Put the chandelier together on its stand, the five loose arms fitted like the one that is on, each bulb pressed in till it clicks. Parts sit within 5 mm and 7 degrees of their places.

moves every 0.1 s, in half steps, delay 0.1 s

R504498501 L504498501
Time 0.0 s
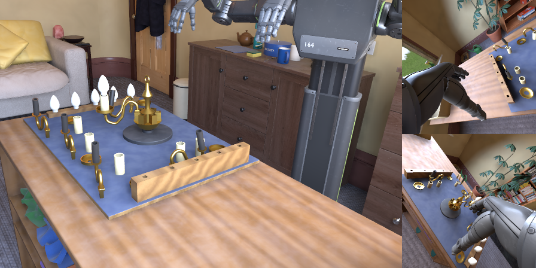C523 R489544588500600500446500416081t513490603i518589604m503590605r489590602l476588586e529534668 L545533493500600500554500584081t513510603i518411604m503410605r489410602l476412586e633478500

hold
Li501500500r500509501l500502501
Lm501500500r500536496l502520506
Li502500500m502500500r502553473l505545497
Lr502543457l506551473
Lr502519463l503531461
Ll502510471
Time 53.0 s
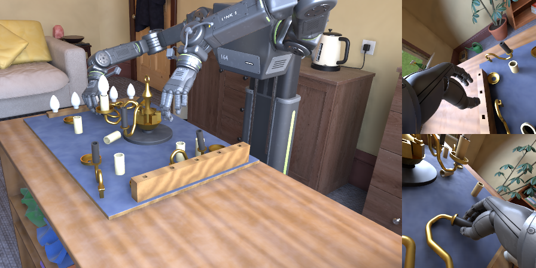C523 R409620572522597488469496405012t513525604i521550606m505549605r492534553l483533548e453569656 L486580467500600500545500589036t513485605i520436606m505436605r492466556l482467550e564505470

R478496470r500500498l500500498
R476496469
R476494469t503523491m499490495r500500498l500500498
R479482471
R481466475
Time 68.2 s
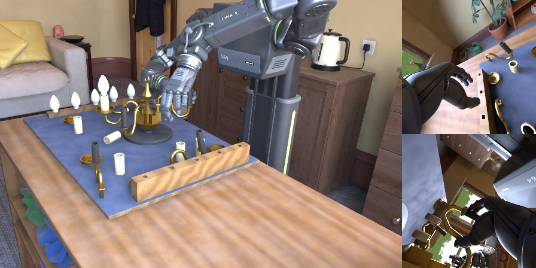C523 R487597541516519403599490514069t513500605i520582605m505583605r491536547l482535543e463586652 L486580467500600500545500589036t513485605i520436606m505436605r492466556l482467550e564505469

R503508500498502496500
R503516500495502493500e525526497
R503524500495502493500e534534496
R503528500t500518500i500490501m499490500e535536494
R503524500t501506500i500497500m500497500e529528495
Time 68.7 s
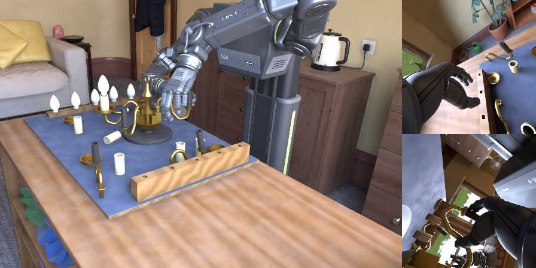C523 R487600540515516402598488513070t512500605i520581605m505583605r491536547l482535543e466589652 L486580467500600500545500589036t513485605i520436606m505436605r492466556l482467550e564505470

R503518500498500503500t501500500i500501500m500501500e524522496
Rt501499500i500502500e518516496
Rt500499500i500502500m500502500
R502500501t500499500i499502500m500502500
Rt500494499i499505499m500505500r500499501l500499501e507508498
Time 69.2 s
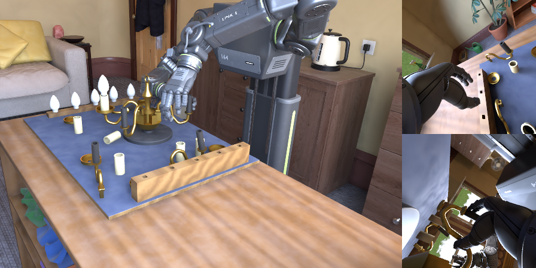C523 R487602540515515402598489513075t513497604i520584605m506585605r491536547l482535543e471593652 L486580467500600500545500589036t513485605i520436606m505436605r492466556l482467550e564505470

Rt500493499r500500503
Rr500499504l500498504
Rr500497504l500499503
Rm500499500r500498504l501499505
Rr500499504
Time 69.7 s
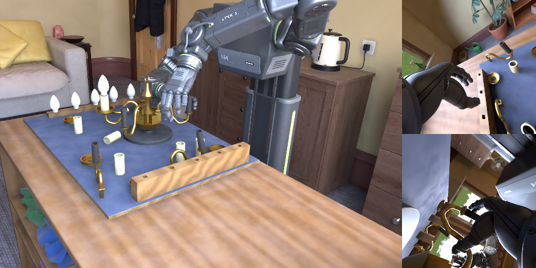C523 R487602540515515402598489513081t513490603i520588604m506590605r491534552l481533546e471594651 L486580467500600500545500589036t513485605i520436606m505436605r492466556l482467550e564505470

Rl501500503
hold
Rl500500501
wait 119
R500496523t500501501i500499501m500499500e512496517
R495492545500502497500t500499500i500501500m500501500e528492535
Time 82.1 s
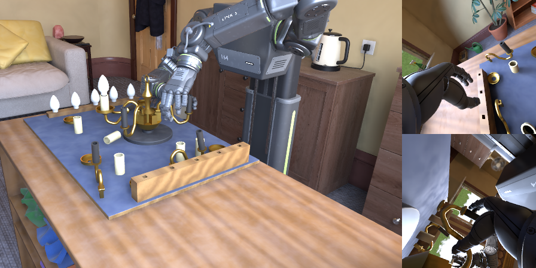C523 R487602540515515402598489513081t513490603i520588604m506589605r491534555l482533550e471594651 L486580467500600500545500589036t513485605i520436606m505436605r492466556l482467550e564505470

R486488560505506487500e543490549
R482486562511512476500e550490549
R478486551517516465500
R476488537519520459500
R477490526521522458500
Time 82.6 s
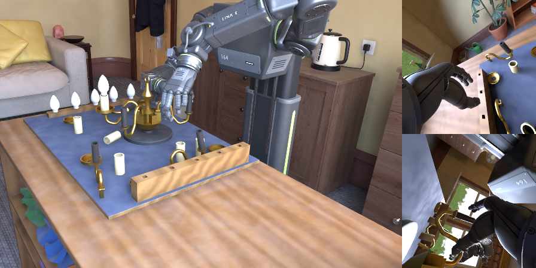C523 R484600551511520403597475506081t512489603i519587605m506590605r491534555l482533550e479592660 L486580467500600500545500589036t513485605i520436606m505436605r492466556l482467550e564505469

R478490521519522456500e540500521
R478490521519522456500e539500518
R478490521519522456500
R477490520521522458500
R477492520521522458500
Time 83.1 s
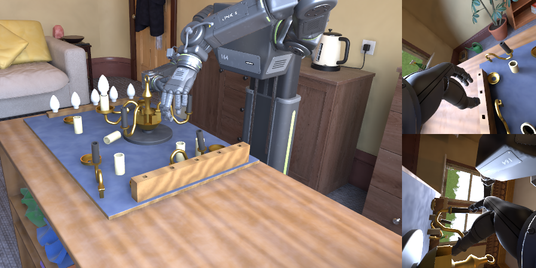C523 R478599555504531405585448487081t512489603i519587605m506590605r491534555l482533550e485590665 L486580467500600500545500589036t513485605i520436606m505436605r492466556l482467550e564505469

R478492518521522458500
R478492518519522456500
R478490518519522456500e507472526
R477490520519522456500e505470527
R477490520521522458500e514478521
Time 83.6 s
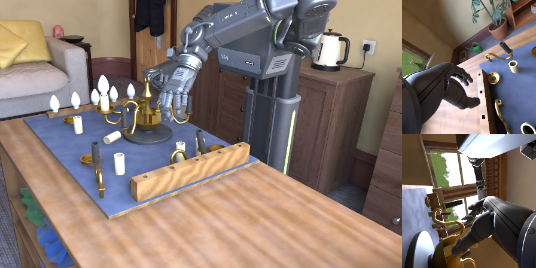C523 R473598559502544410563429467081t512489603i519587605m506590605r491534555l482533550e488586670 L486580467500600500545500589036t513485605i520436606m505436605r492466556l482467550e564505469

R477492520521522458500e518484519
R475492519519522459500e519484518
R475492519519524459500e520486516
R472494519519524459500e519486515
R472496519519526459500e519486515
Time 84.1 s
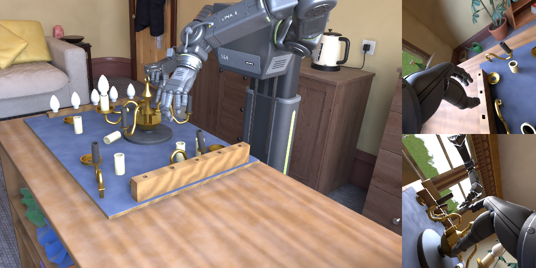C523 R468597563503556417534421449081t512489603i519587605m506590605r491534555l482533550e491582675 L486580467500600500545500589036t513485605i520436606m505436605r492466556l482467550e564505470

R470496519519526459500e510478516
R468498518519528459500e505476517
R467500520519528459500e499470517
R464502520518530461500e490460520
R461506520518530464500e474444523
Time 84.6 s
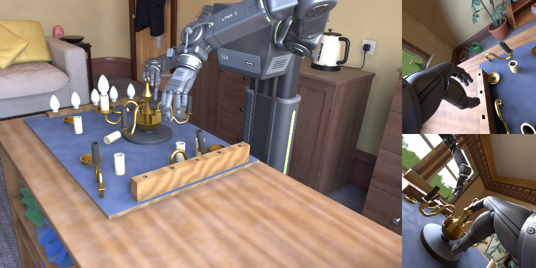C523 R462597567506565424501424435081t512489603i519587605m506590605r491534555l482533550e493578678 L486580467500600500545500589036t513485605i520436606m505436605r492466556l482467550e564505470

R458508521518532464500
R457512519520534465500
R455514518520534468500
R462514516517530475500
R469512514513526480500
